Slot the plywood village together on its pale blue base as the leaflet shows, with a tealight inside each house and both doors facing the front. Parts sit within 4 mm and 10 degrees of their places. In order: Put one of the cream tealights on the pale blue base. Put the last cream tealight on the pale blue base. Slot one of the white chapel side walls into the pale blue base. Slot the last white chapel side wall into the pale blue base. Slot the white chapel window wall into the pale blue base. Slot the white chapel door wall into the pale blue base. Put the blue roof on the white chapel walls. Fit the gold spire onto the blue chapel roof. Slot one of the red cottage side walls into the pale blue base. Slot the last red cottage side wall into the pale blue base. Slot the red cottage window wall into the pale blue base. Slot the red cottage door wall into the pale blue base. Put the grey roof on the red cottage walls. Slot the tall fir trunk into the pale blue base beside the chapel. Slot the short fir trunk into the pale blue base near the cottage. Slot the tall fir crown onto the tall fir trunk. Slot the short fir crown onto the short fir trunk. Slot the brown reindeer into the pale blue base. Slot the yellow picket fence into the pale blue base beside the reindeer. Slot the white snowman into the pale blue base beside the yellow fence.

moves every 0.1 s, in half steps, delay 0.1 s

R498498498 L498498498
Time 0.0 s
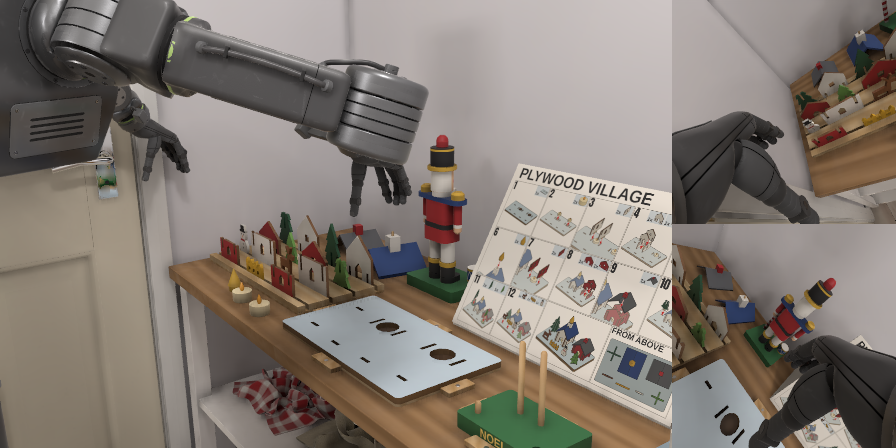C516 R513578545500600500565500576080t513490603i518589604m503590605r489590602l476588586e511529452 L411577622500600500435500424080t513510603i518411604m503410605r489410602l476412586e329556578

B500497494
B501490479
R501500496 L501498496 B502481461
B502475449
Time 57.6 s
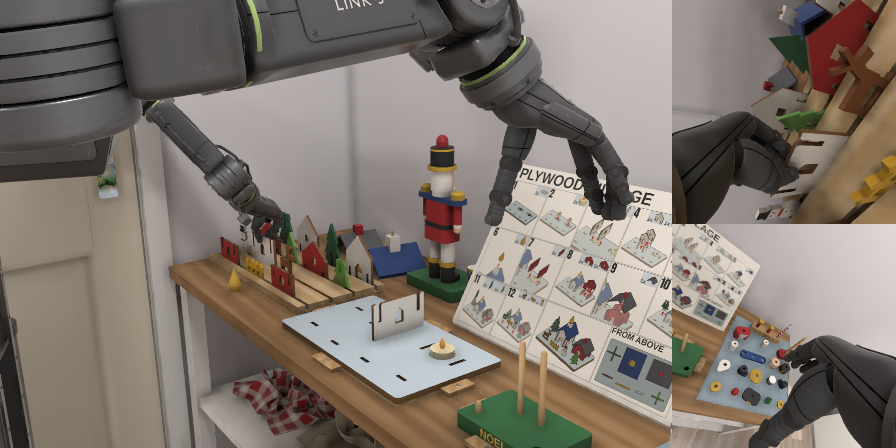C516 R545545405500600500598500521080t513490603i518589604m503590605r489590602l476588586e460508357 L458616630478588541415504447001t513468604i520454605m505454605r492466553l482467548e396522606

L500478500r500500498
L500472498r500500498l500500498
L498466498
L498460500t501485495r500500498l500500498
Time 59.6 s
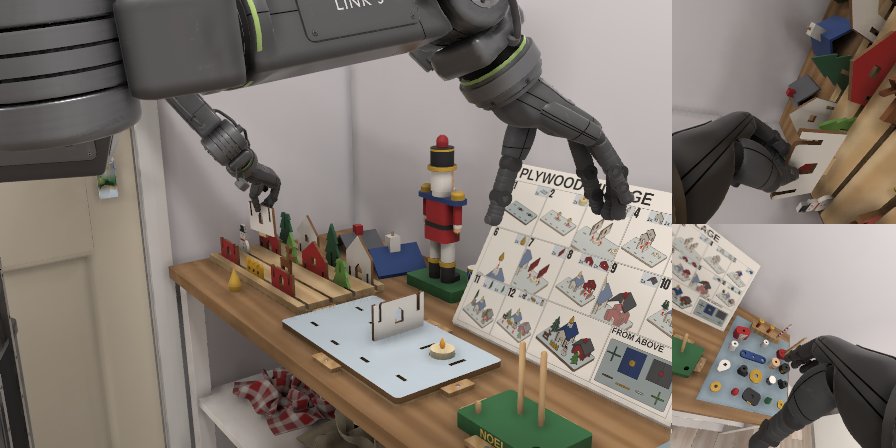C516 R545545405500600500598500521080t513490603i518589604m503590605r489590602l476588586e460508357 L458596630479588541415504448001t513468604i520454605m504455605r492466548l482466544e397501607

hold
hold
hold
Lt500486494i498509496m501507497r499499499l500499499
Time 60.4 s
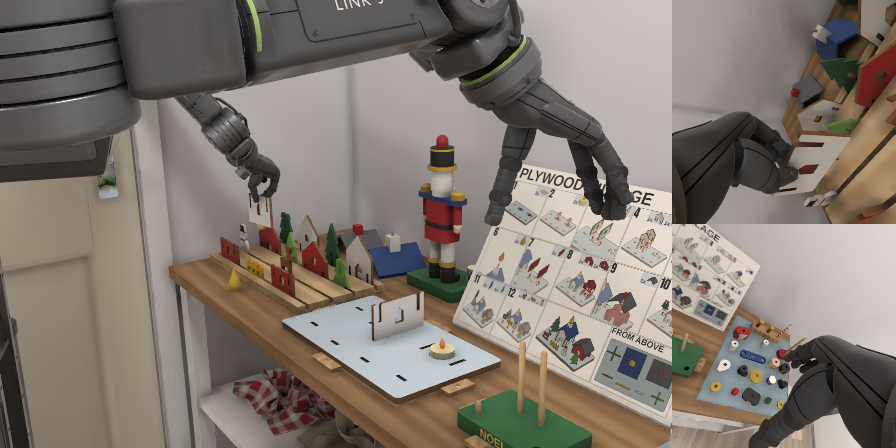C516 R545545405500600500598500521080t513490603i518589604m503590605r489590602l476588586e460508357 L457593629476589538416501445001t512469604i519455605m506455605r491465547l482465543e397499607

L494474444462480518500e493484497
L495472438458484516500
L498474444464490514500
L498480460475494508500
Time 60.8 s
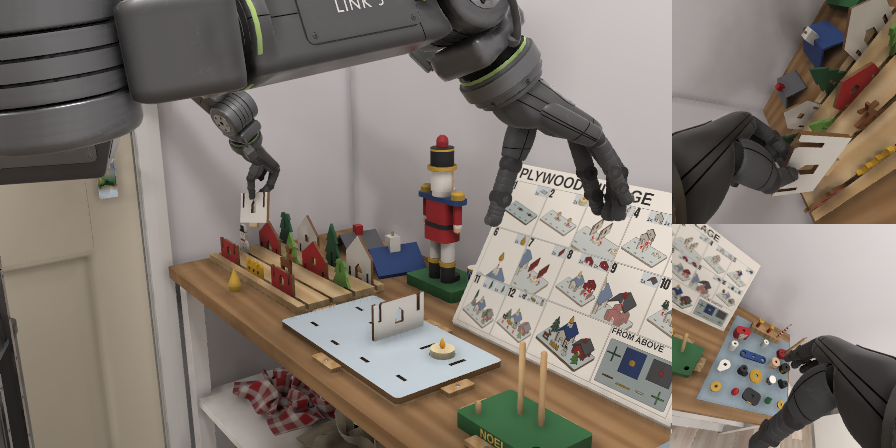C516 R545545405500600500598500521080t513490603i518589604m503590605r489590602l476588586e460508357 L456589620465592517423482439001t512469604i519455605m506455605r491465547l482465543e396496607

Lt502485495i499508497r500499500
hold
hold
hold
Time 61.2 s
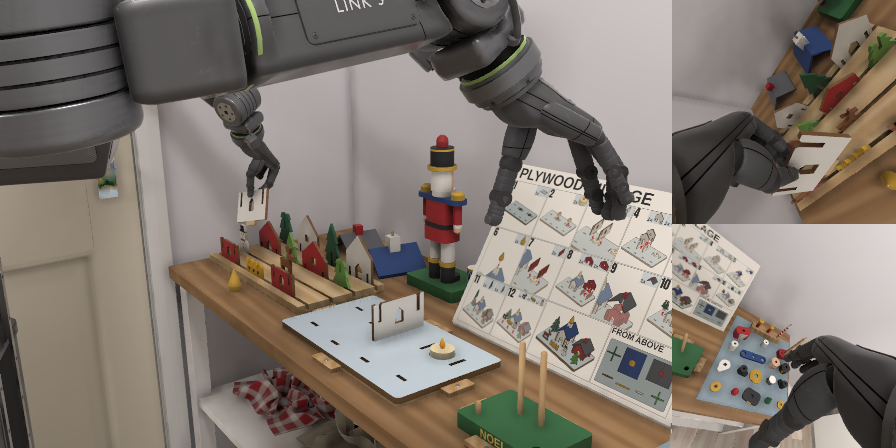C516 R545545405500600500598500521080t513490603i518589604m503590605r489590602l476588586e460508358 L456588616462592508425475439001t512469604i520455605m506455606r491464547l482465543e396494606

L498500498
L508498489502506500500
L541490463505524495500
L590474426512554488500
L640444384517584479500
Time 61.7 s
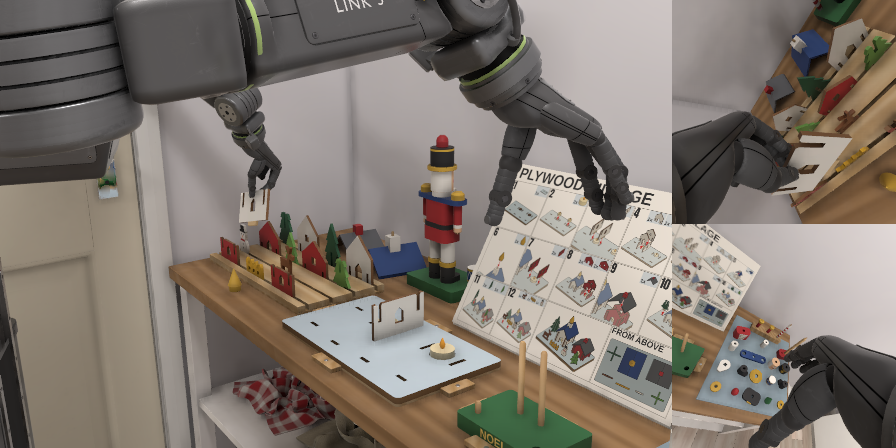C516 R545545405500600500598500521080t513490603i518589604m503590605r489590602l476588586e460508358 L458587614463592511422476442001t512469604i520455605m506454606r491464547l482465543e396496607

L672410354518606469500e533614503
L675380346515612465500e550600498
L656366355511606464500e560570497
L619376379507586469500e556544498
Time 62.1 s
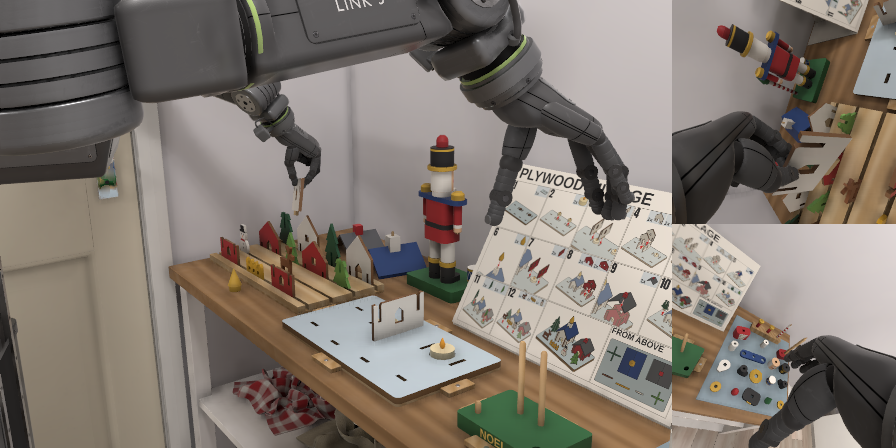C516 R545545405500600500598500521080t513490603i518589604m503590605r489590602l476588586e460508358 L485576594488594533401491488001t512469604i520455605m506454606r491464547l482465543e400513608

L576408416503560477500
L537446454t503485494m498508496
L513476482499514494500
hold
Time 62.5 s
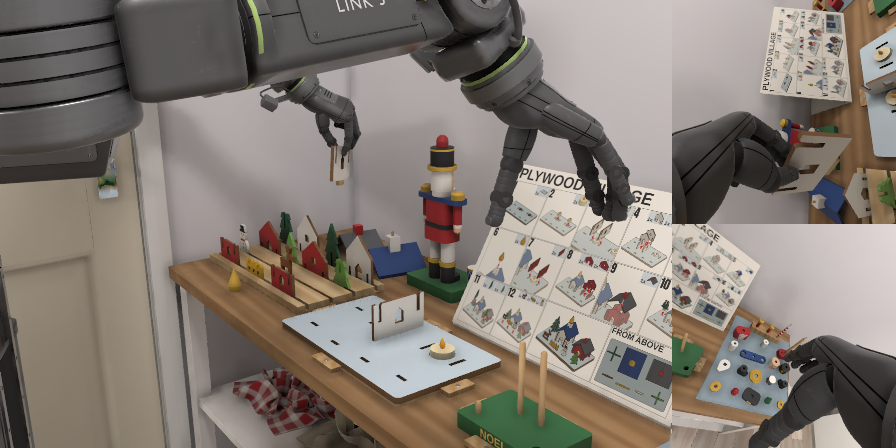C516 R545545404500600500598500521080t513490603i518589604m503590605r489590602l476588586e460508357 L502559578514592535404504527001t512469604i520455605m506454606r491464547l482465543e408518607

hold
hold
L504510485502510498500
L508524471504522497500
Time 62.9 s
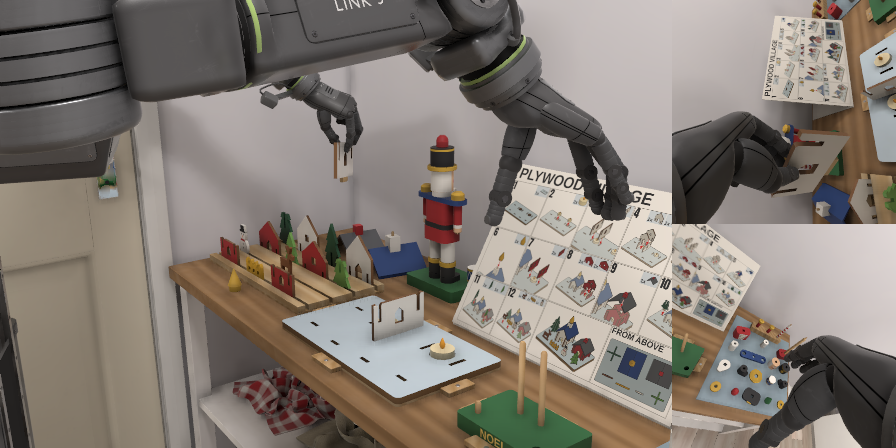C516 R545545404500600500598500521080t513490603i518589604m503590605r489590602l476588586e460508357 L502558577516592535405505529001t513469604i520455605m505455605r491464547l482465543e409519607

L511554454506532497500
L514582445506538497500
L515600441506542497500
L515608439508544497500
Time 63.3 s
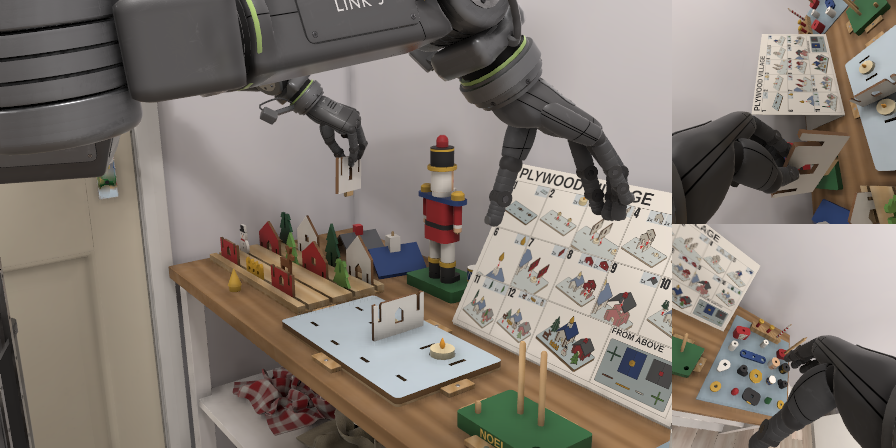C516 R545545404500600500598500521080t513490603i518589604m503590605r489590602l476588586e460508357 L505568570523591534411505546001t513469604i520455605m505455605r491464547l482465543e412526605

L515610439508544497500
L515610439508544497500
L515610439508544497500
L517608439508544497500
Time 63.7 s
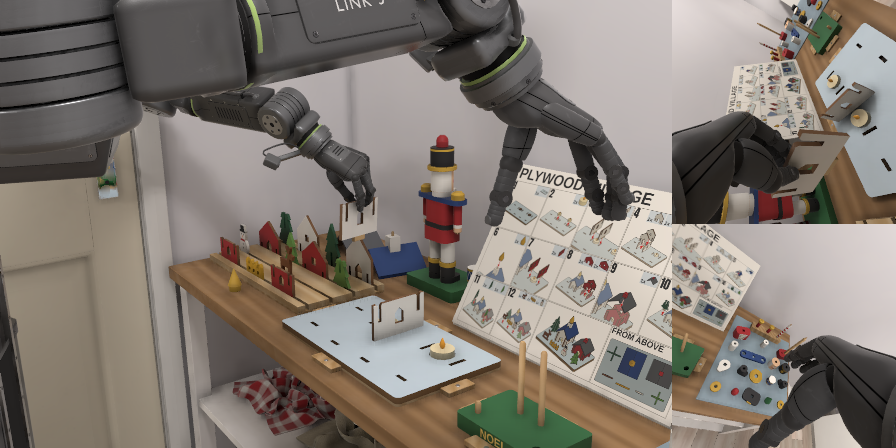C516 R545545404500600500598500521080t513490603i518589604m503590605r489590602l476588586e460508357 L509586560533589531426504567001t513469604i520455605m505455605r491464547l482465543e416536601

L515606441508544497500
L514600443506542497500
L511588454506534497500
L509572464504524497500
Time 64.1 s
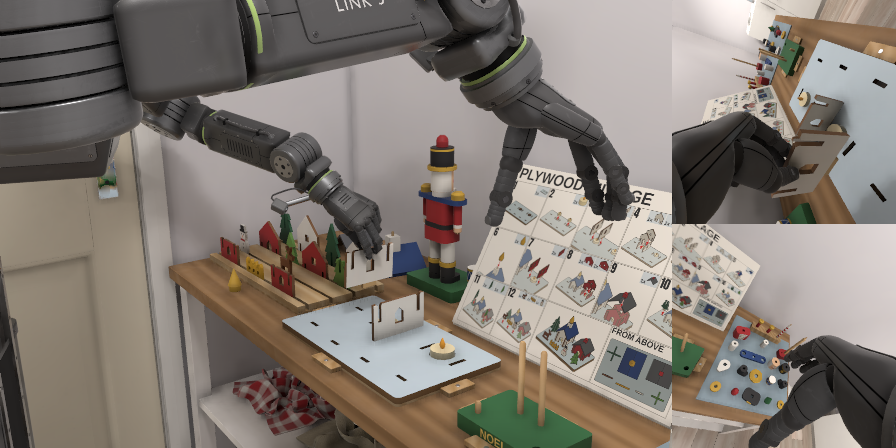C516 R545545404500600500598500521080t513490603i518589604m503590605r489590602l476588586e460508357 L512602551540588526443502582001t513469604i520455605m505455605r491464547l482465543e421543597

L505548479502514498500
hold
hold
hold
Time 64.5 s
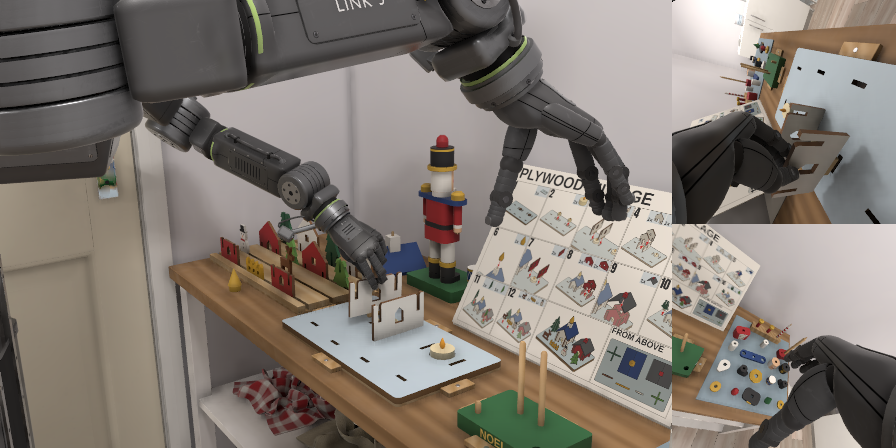C516 R545545404500600500598500521080t513490603i518589604m503590605r489590602l476588586e460508357 L513612546544587523452501588001t513469604i520455605m505455605r491464547l482465543e425547594

hold
hold
hold
L498498502
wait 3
L496502501497496496500
L496506501497492494500t501486495
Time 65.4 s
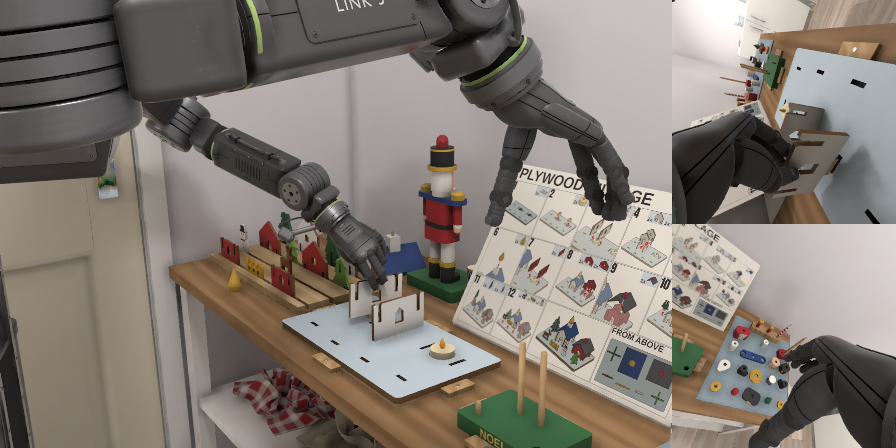C516 R545545404500600500598500521080t513490603i518589604m503590605r489590602l476588586e460508357 L513612547544587523452501588001t513469604i520455605m505455605r491464547l482465543e425547594

L496510501497492494500
L496512501
L498512500
L498512500500498498500
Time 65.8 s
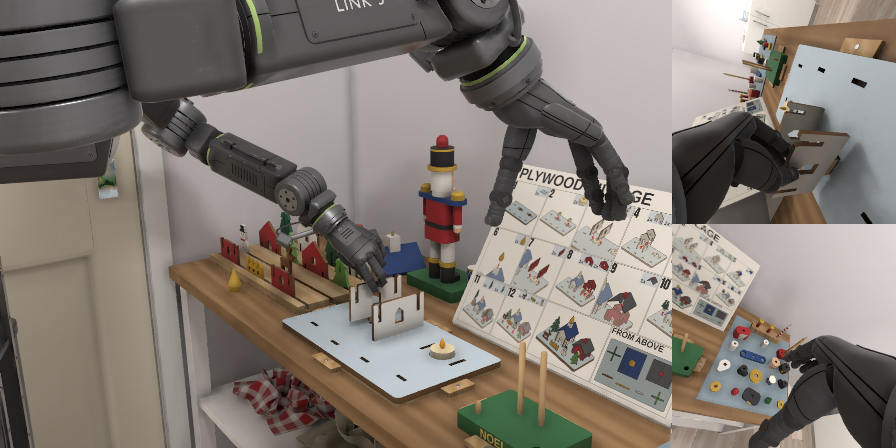C516 R545545404500600500598500521080t513490603i518589604m503590605r489590602l476588586e460508357 L513613547545586523449504586001t512469604i520455605m505455605r491464547l482465543e423549593

hold
hold
hold
hold
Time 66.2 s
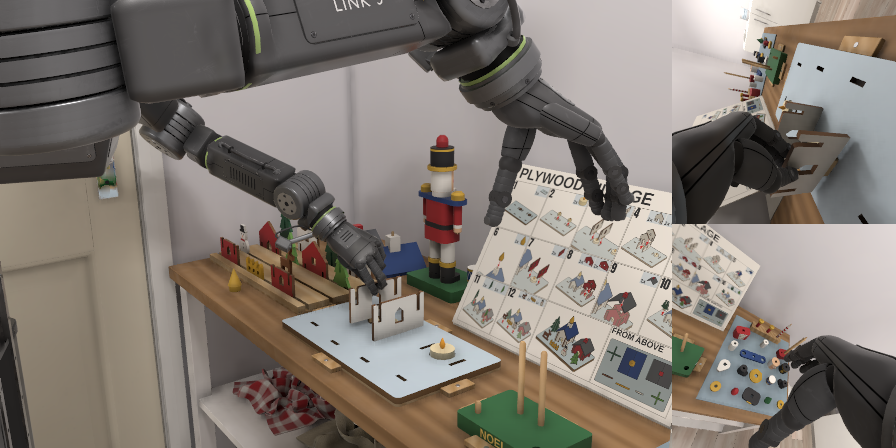C516 R545545404500600500598500521080t513490603i518589604m503590605r489590602l476588586e460508357 L513614546546585524448504585001t512469604i520455605m505455605r491464547l482465543e423550592

L498498502
L498492502t503485495i498508496
L498492502
L498492500
hold
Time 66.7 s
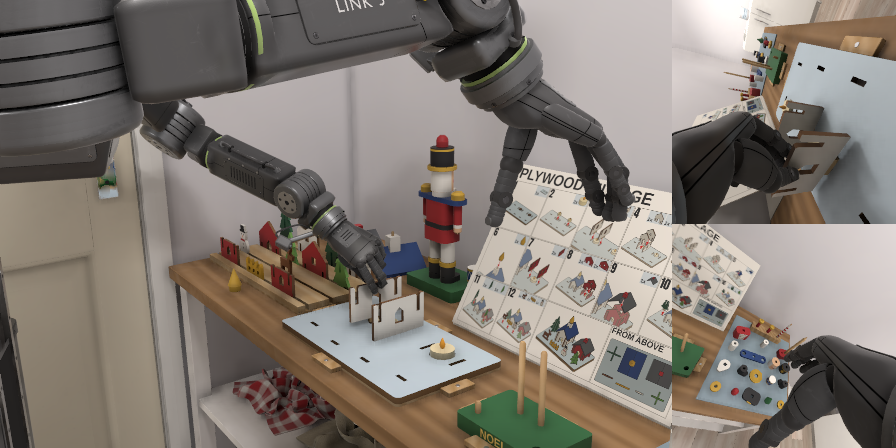C516 R545545404500600500598500521080t513490603i518589604m503590605r489590602l476588586e460508357 L513614547546586524448504585001t512469604i520456605m505455605r491464547l482465543e423550592

hold
hold
hold
L500502498502498500500
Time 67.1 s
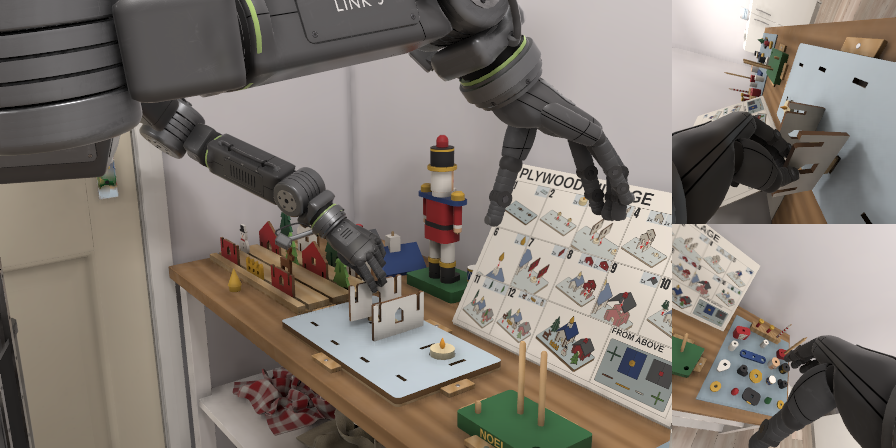C516 R545545404500600500598500521080t513490603i518589604m503590605r489590602l476588586e460508357 L513613547546586524448504585001t512469605i520455605m505455605r491464547l482465543e423550593

L500506498506494499500
L500510498
L498510498
L498508500
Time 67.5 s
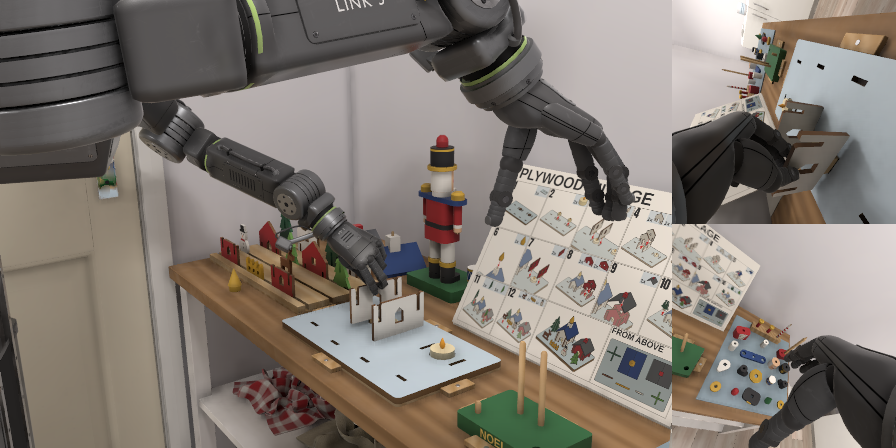C516 R545545404500600500598500521080t513490603i518589604m503590605r489590602l476588586e460508357 L513614546545585527446502584001t512469605i520455605m505455605r491464547l482465543e422552591

hold
hold
hold
Lt503482493i497510496m500509495
Lt503479490i497511495m500511494
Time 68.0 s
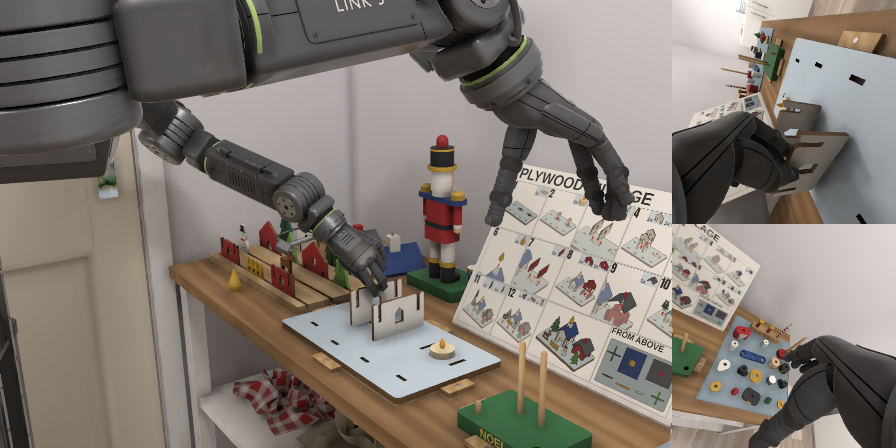C516 R545545404500600500598500521080t513490603i518589604m503590605r489590602l476588586e460508357 L513615546545585527446502584001t512469605i520455605m505455605r491464547l482465543e422552591

L498504500t503478490i497512495
L498508500m498510495
L498512500m497509496
L498512500
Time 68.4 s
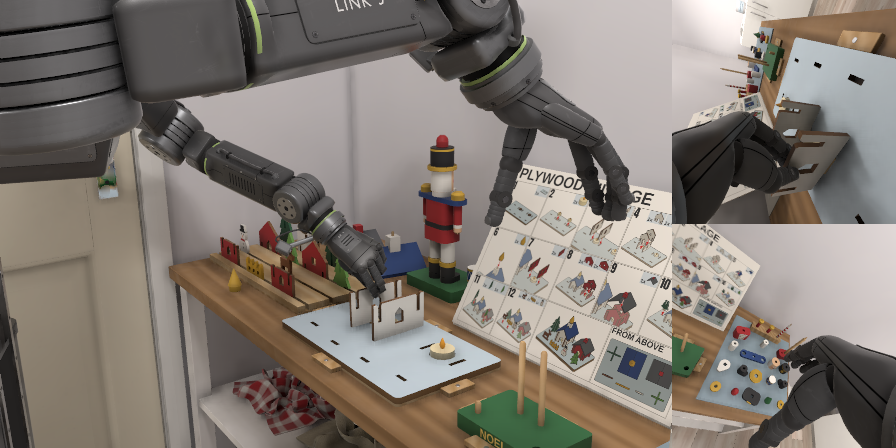C516 R545545404500600500598500521080t513490603i518589604m503590605r489590602l476588586e460508357 L513616546545585527446502584001t513469604i520456605m506455605r491464547l482465543e422552591

Lt504478491m499511495
hold
hold
hold
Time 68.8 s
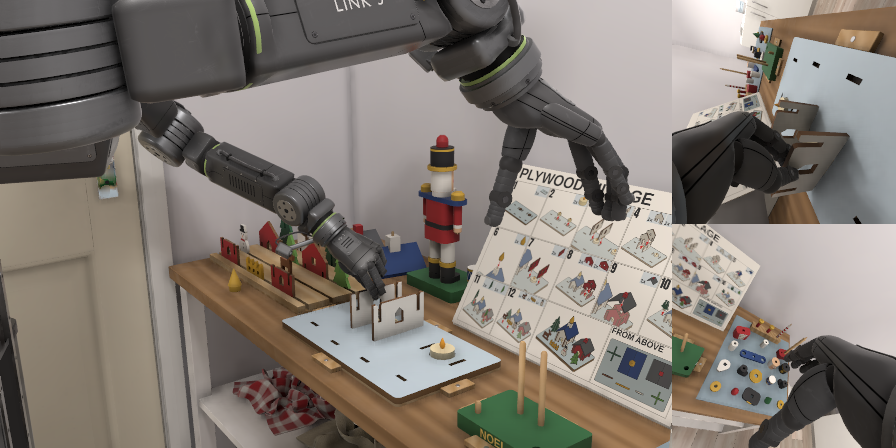C516 R545545404500600500598500521080t513490603i518589604m503590605r489590602l476588586e460508357 L513616546546585527446502584000t512469604i519456605m508456605r491464547l482465543e422553590

L498504502t502488496i499505498m498505498
L498502502t500499500i500499500m500499500
L498500500t500501500
L498496500t500501500i500498500m501498500
L498484500t500502500i500498500m500498500
L498472500t500502500i500497500m500497500
L498460500t501508499i500491500m500490499r500502502l500501503
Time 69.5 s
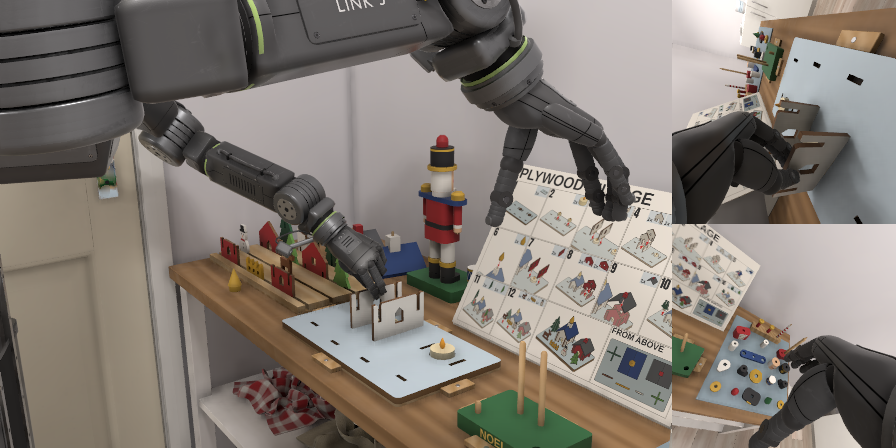C516 R545545404500600500598500521080t513490603i518589604m503590605r489590602l476588586e460508357 L513615546545585527446502584006t512472605i519453605m508453606r491464547l482465543e422553590

L498458500t501506499m499491499r500503503
L498468500t501503500r500500504l501502505
Lm498498500r500500503l500500503
Lr500500502
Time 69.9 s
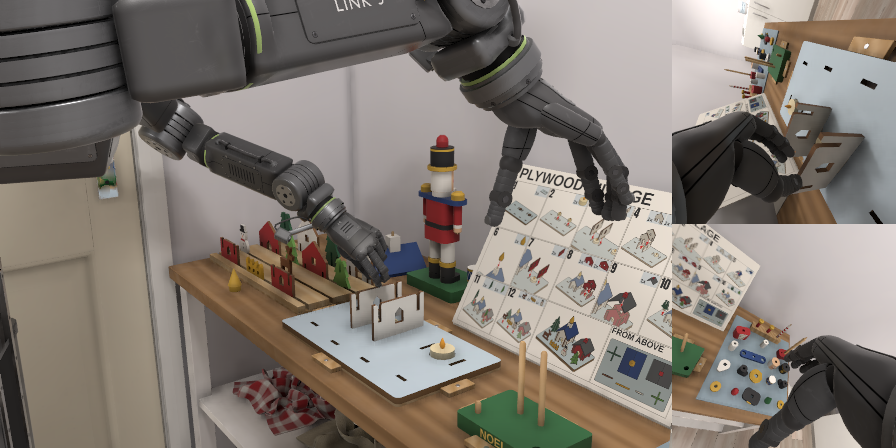C516 R545545404500600500598500521080t513490603i518589604m503590605r489590602l476588586e460508357 L513609546545585527446502584020t513477604i519445605m507444605r491465551l482467547e422550592

Lr500500502l500500501
Ll500500501
Lr500500502
L496488513498496500500l501500501
L489472532496490501500r500500502
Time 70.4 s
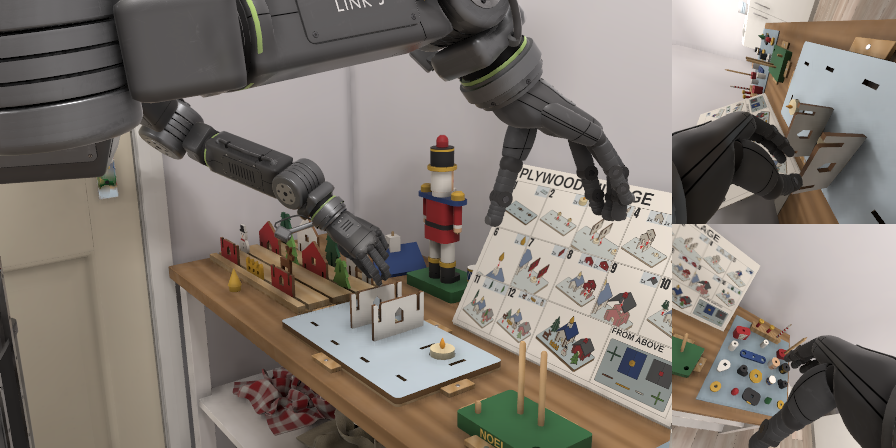C516 R545545404500600500598500521080t513490603i518589604m503590605r489590602l476588586e460508357 L513609546545585527446502584020t513477605i520445605m506444605r491466553l481466548e422550592

L482464553492480501500
L478472566488470502500r500500501
L473482577486462502500l500501501
L472490585484458502500
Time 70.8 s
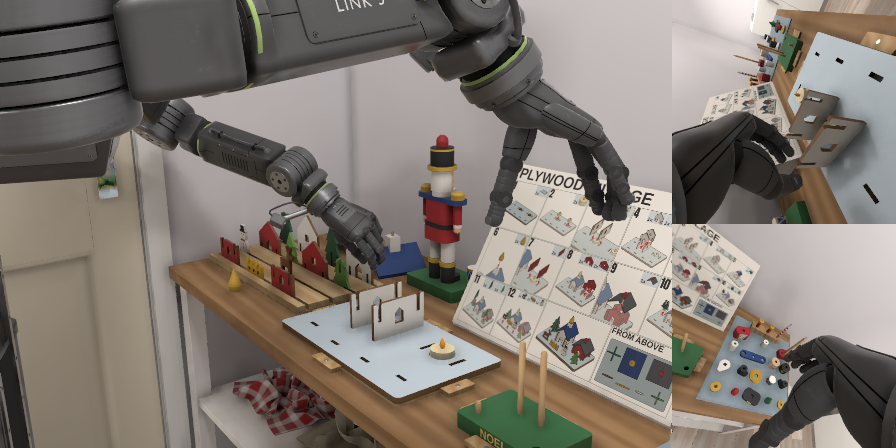C516 R545545404500600500598500521080t513490603i518589604m503590605r489590602l476588586e460508357 L511604554541587528436505577020t513477605i520445605m506444605r491466555l482466549e418546596

L469492592482456503500
L470492596482456503500
L468492598482456503500
L468492598484456502500
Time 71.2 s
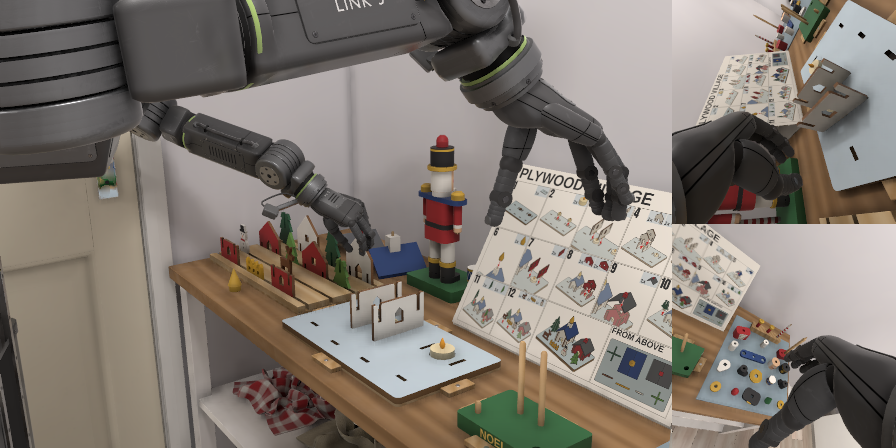C516 R545545404500600500598500521080t513490603i518589604m503590605r489590602l476588586e460508357 L505603572531591528417512555019t513477605i519445605m506444605r492466555l482467550e407541600

L468492598484456502500
L468492596484456502500
L470492598482456503500
L470492598483456505500
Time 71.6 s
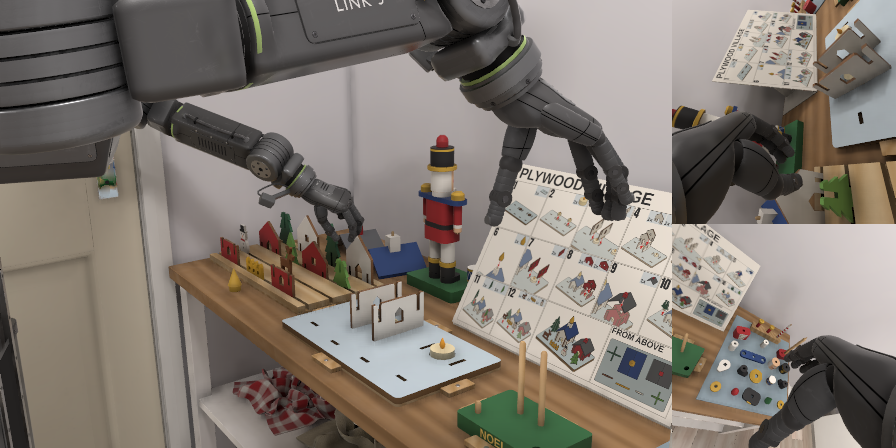C516 R545545404500600500598500521080t513490603i518589604m503590605r489590602l476588586e460508357 L499602588523594526406515531019t513477605i519445605m506444605r492466555l482467550e401535602

L468494598483456505500
L468494598484456504500
L468492598484456502500
L468492598484456502500
